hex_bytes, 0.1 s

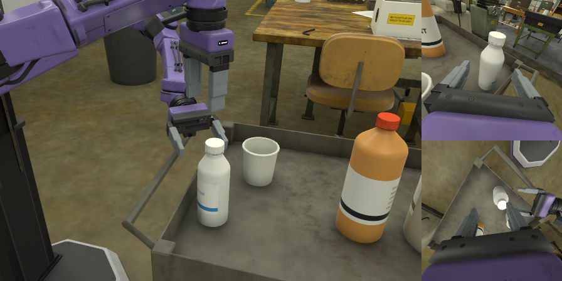R -5 274 635, 0 100 0, -56 0 83, 62. L -9 449 760, 35 26 -90, -93 0 -37, 94. Camera 1377, 1 50 87, 100 -2 0

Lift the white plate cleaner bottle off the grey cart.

8008008008008008005627E880388B800800800000
